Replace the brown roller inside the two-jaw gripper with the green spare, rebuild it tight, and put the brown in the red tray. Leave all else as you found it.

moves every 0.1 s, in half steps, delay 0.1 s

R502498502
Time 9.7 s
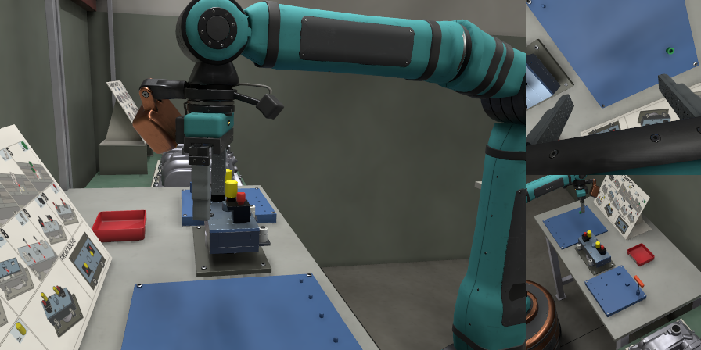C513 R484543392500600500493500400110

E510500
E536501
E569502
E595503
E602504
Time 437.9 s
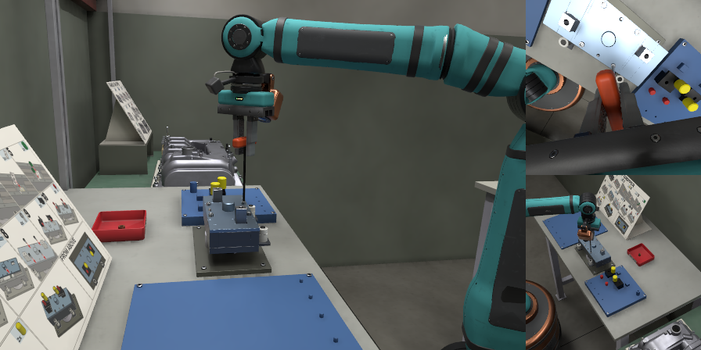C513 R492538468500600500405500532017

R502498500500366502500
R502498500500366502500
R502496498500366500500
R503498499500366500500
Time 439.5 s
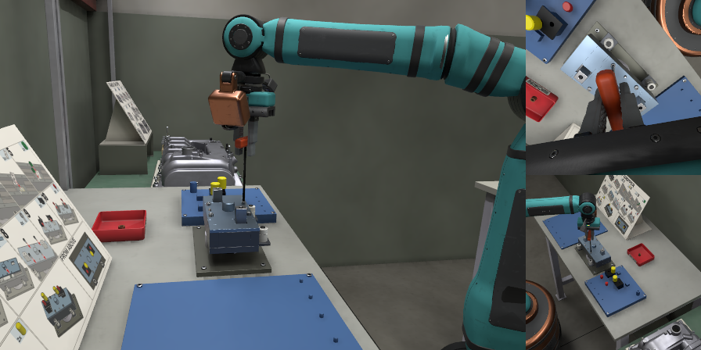C513 R492538468500600500599500484017

R502498500500372500500
R502502500500410500500
R502504501
R503506499503488499500
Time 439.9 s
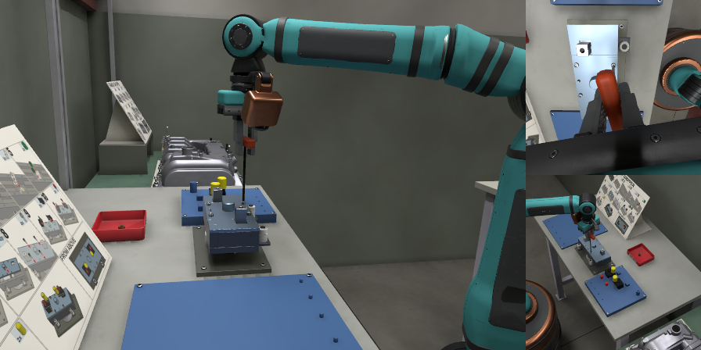C513 R492539468500600499587501550017

R501506498
hold
hold
hold
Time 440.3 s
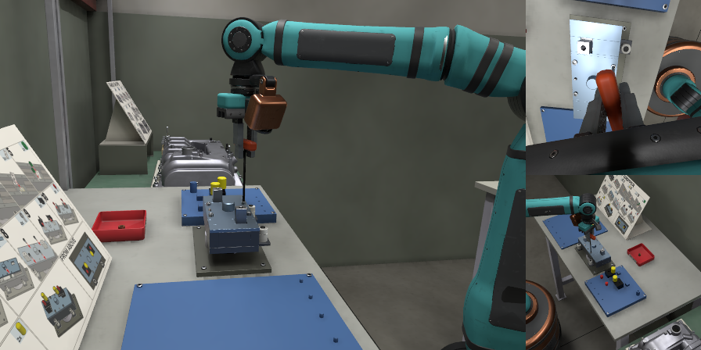C513 R492540468500600501585500552017

R503498499499544502500
R503498499499590502500
R503498499499624502500
R501498498499630502500
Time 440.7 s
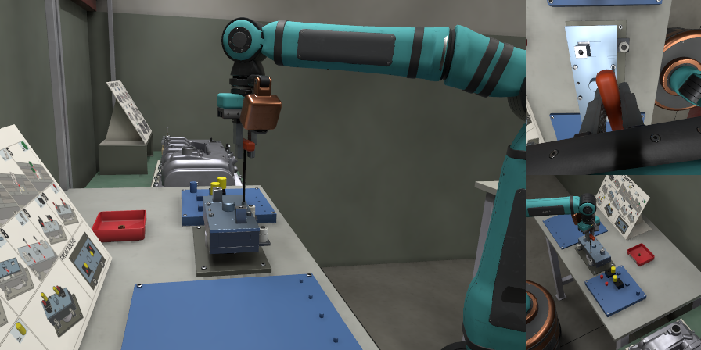C513 R492540468500600500598500522017

R502498500500630502500
R502498500500632502500
R502498499499632502500
R502498499501632502500
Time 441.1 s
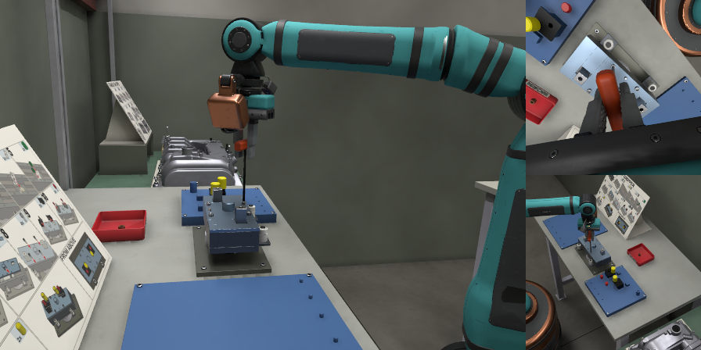C513 R492540468500600500577500437017

R502498499501630502500
R501498498502630501500
R500498500499632502500
R500498500499632502500
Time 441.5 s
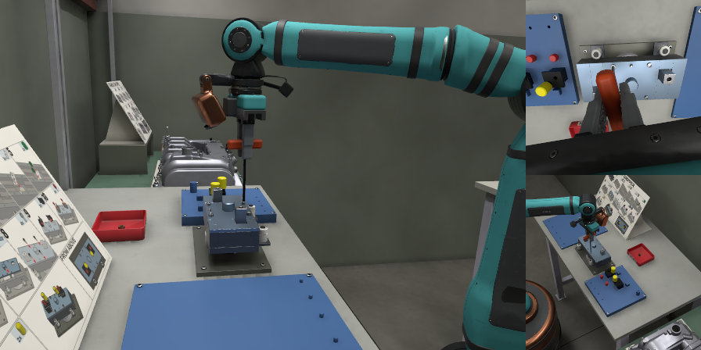C513 R492540468500600500518500402017

R500498500500632502500
R502498500502632502500
R502498499501632502500
R502498499501632502500
